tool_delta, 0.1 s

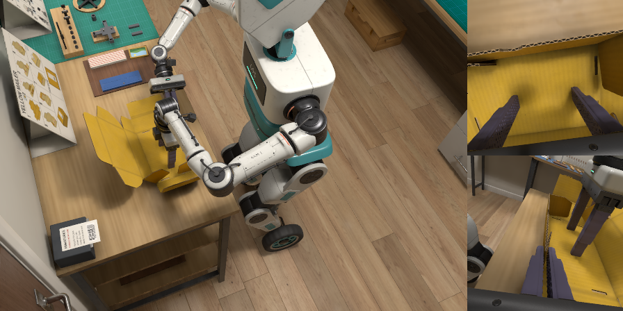R -148 1384 1015, 29 41 -86, -90 -18 -39, 7. L -177 1408 880, -8 100 -3, 40 0 -92, 90. Base. Camera 1424, 4 85 53, 100 -5 0

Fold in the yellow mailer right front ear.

R499503499501500500540 L501500512500500500501 B500500500
